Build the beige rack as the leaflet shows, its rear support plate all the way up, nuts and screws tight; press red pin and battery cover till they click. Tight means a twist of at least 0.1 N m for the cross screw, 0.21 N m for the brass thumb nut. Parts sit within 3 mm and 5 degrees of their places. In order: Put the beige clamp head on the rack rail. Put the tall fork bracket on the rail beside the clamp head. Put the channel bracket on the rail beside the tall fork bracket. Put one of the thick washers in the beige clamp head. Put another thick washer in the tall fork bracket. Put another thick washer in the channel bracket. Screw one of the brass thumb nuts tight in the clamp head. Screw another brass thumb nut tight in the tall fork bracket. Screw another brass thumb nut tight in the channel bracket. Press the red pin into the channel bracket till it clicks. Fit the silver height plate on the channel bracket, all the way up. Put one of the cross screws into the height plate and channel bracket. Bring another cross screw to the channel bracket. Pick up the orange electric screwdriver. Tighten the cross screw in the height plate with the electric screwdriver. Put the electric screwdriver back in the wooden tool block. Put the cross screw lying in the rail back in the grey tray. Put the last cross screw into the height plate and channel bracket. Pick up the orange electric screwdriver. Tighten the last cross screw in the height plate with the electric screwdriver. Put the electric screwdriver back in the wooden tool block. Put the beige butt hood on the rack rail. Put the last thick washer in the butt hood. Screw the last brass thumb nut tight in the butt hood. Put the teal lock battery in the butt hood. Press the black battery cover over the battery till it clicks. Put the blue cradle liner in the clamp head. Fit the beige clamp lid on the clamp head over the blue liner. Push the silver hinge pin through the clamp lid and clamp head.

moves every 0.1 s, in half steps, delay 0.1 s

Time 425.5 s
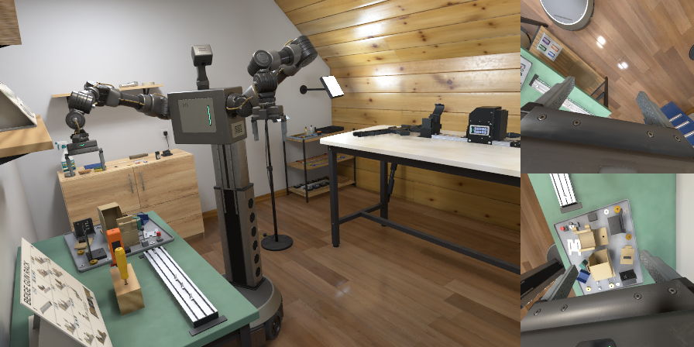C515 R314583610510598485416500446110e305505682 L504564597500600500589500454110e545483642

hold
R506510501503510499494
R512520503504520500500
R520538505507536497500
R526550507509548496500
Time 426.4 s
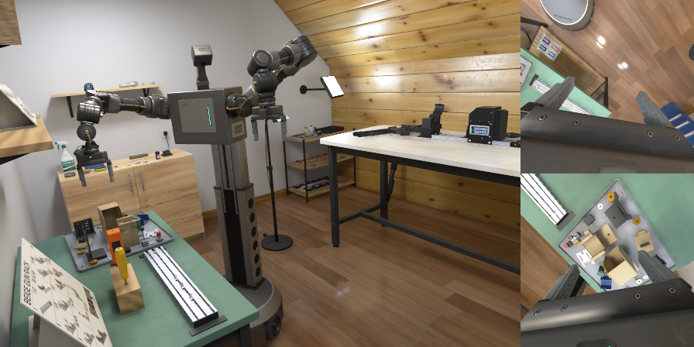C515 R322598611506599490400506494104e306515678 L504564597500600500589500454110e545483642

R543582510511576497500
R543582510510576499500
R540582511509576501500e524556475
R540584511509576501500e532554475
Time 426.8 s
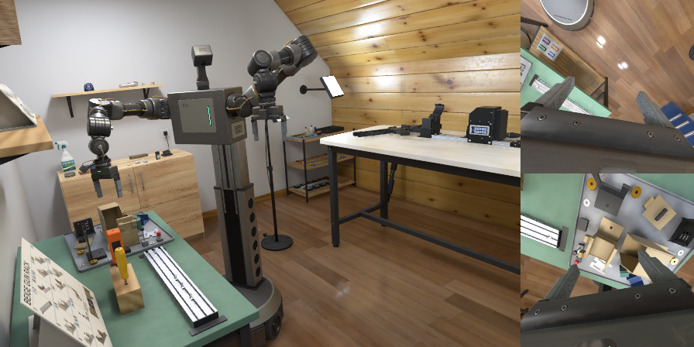C515 R330614613504600495410506543104e309525673 L504564597500600500589500454110e545483642

R539580509508574502500e532554475
R537576508506568501500e529558480
R531562507505554503500
R524546507503540502500
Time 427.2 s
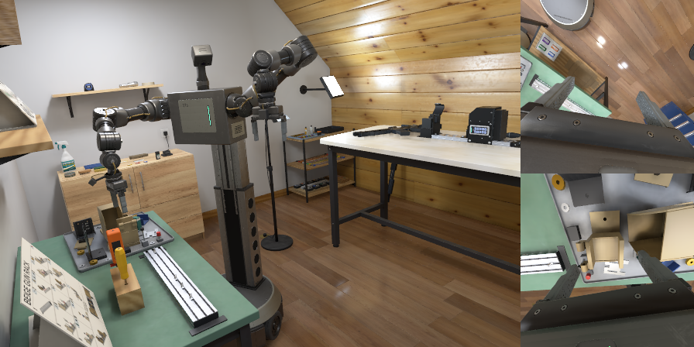C515 R338629615501600499440501580104e315536668 L504564597500600500589500454110e545483642

R511524505502522501500
R503510502
hold
hold
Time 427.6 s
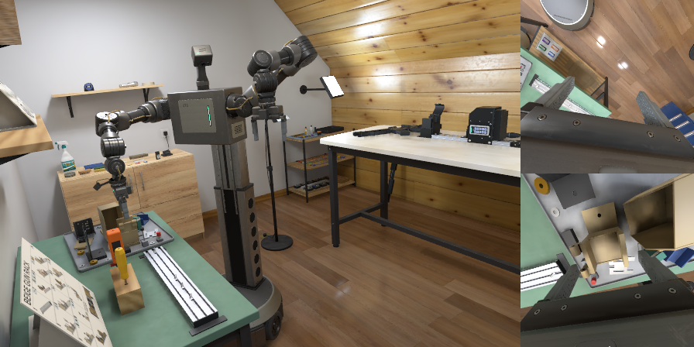C515 R340634616500600500452500588104e318541667 L504564597500600500589500454110e545483642

hold
R501514498
R501530498
R501550498
R501558498
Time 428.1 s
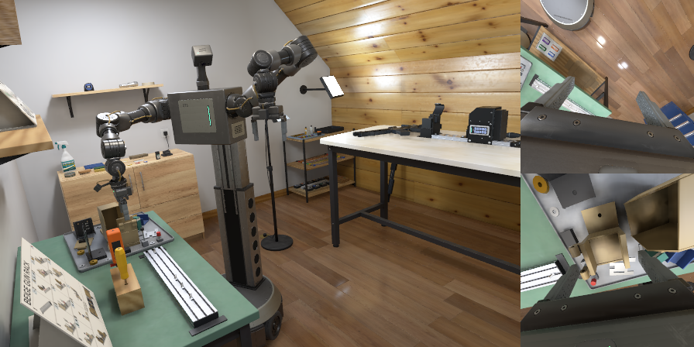C515 R340635615500600500451500587104e319543667 L504564597500600500589500454110e545483642

R501558498
R501550498
R500538500
R501530503
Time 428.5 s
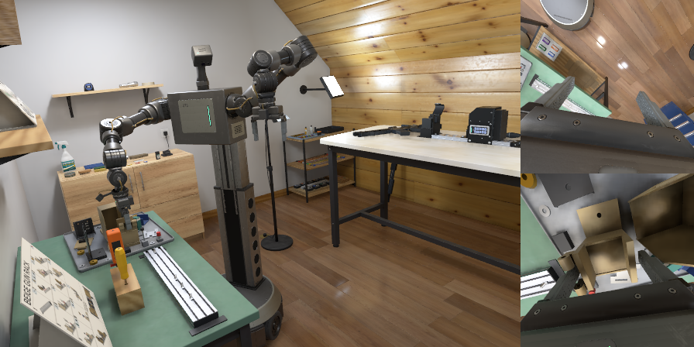C515 R340646615500600500451500587104e322550666 L504564597500600500589500454110e545483642

R500516500
hold
hold
hold
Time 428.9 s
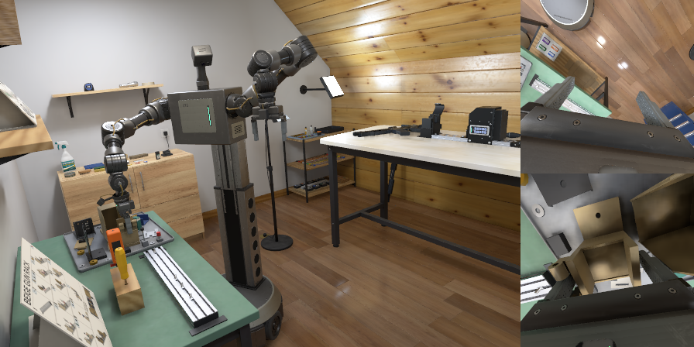C515 R340651615500600500451500587104e323553666 L504564597500600500589500454110e545483642

R500500500499500502467
hold
hold
hold
hold
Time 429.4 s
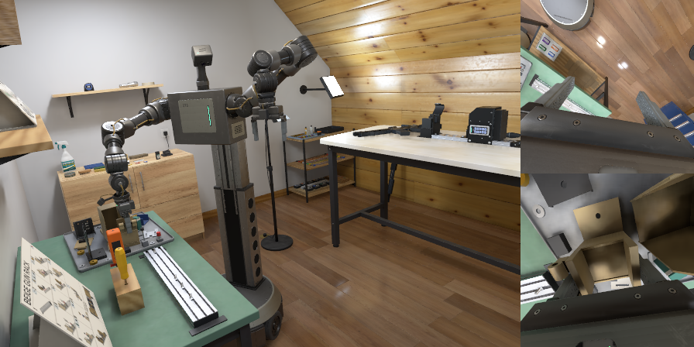C515 R340651615499600500451500587084e323553666 L504564597500600500589500454110e545483642

hold
R500490500
R500472500
R500442500
R500412500
R500386500e476420504
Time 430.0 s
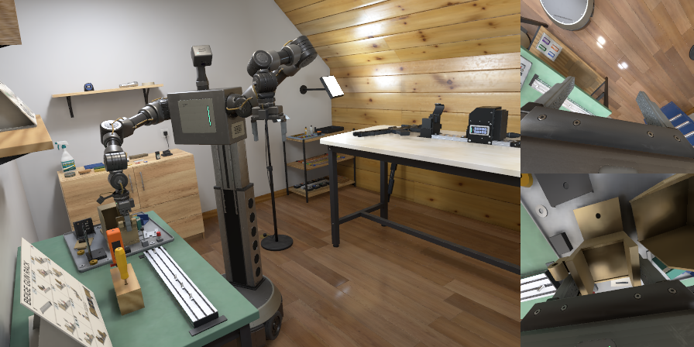C515 R340647615500600500451500587084e322550666 L504564596500600500589500454110e545483642

R501376503e481402505
R500372504500506500500e481388507
R497376512500516500500e482394515
R494394525500534500500e474412524
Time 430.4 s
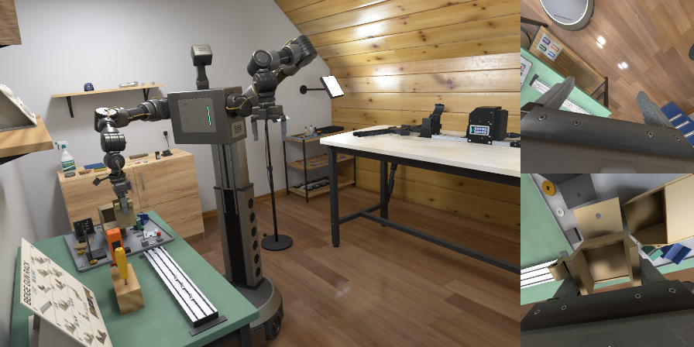C515 R340626615500600500452500588084e318533667 L504564597500600500589500454110e545483642

R492418544500554500500e464430532
R488442558500570500500e457440540
R489458561500576500500e457458540
R489468561500578500500e460466539
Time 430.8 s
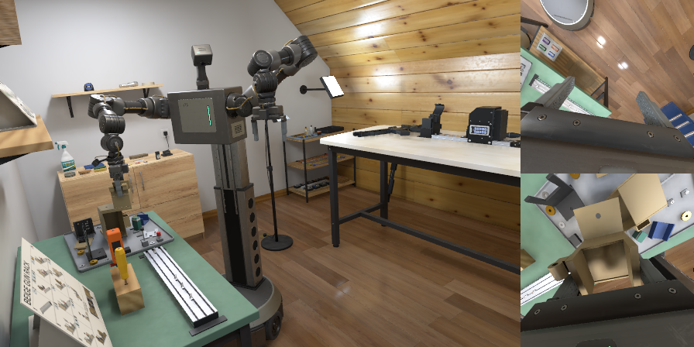C515 R339610622499600500482500598084e311519672 L504564596500600500589500454110e545483642

R491476560501578498500e463472538
R491484560501578498500e464482536
R490490559500576500500e463484538
R490494559500576500500e470484533
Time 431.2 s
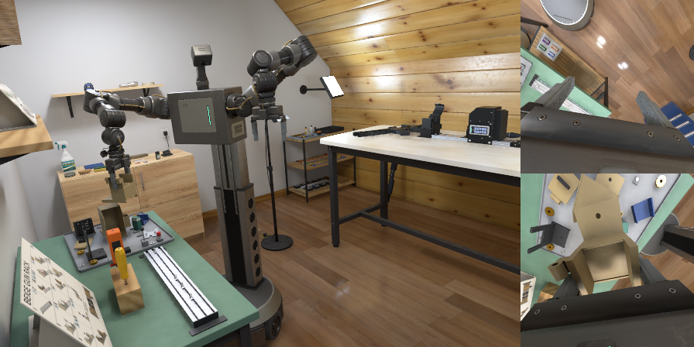C515 R337606633500600500533500594084e304514680 L504564597500600500589500454110e545483642

R489496561500576500500e469488535
R491494560500576500500e467498536
R490494559500576500500e465504538
R490498559501578498500e468504537
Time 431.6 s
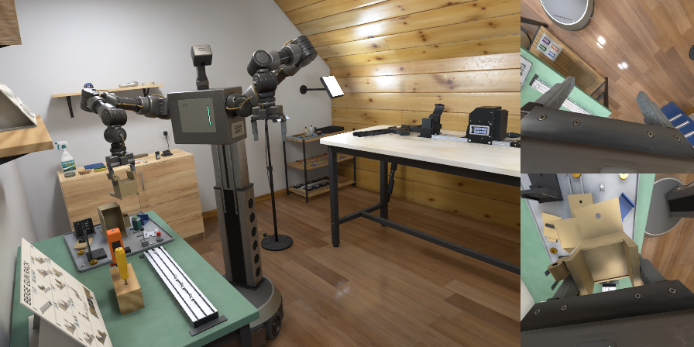C515 R335606645500600499575501566084e297513687 L504564597500600500589500454110e545483642

R490504559501578498500
R491514560500576500500
R491526560500576500500
R491538558500574500500
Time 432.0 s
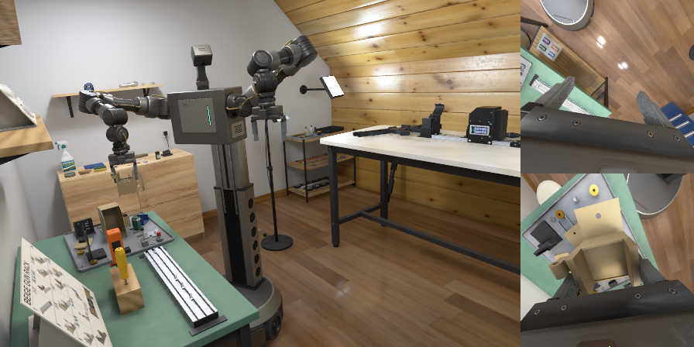C515 R333607656500600499598500521084e291515694 L504564597500600500589500454110e545483642

R492548556501572498500
R493550547501560498500e480538521
R494548536503544499500e489534510
R498534522502526501500e492526505
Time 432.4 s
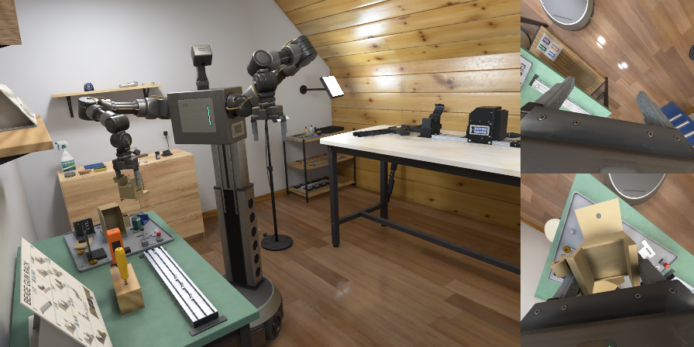C515 R331617666500600499597500474084e286523699 L504564597500600500589500454110e545483642

R501516510e497514501
Re500502500
hold
hold
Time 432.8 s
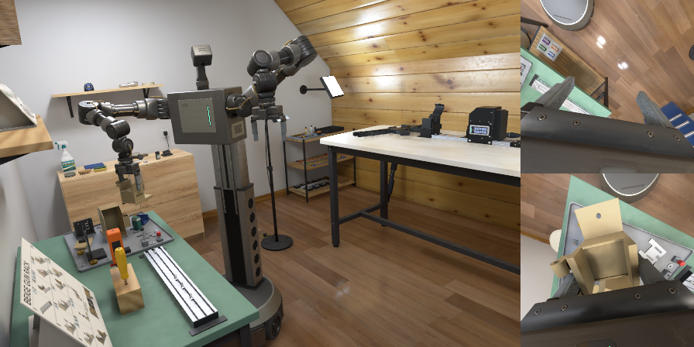C515 R330622669500600500593500463084e285527699 L504564597500600500589500454110e545483642

B500500501
B500500506
B500500514
B500500525
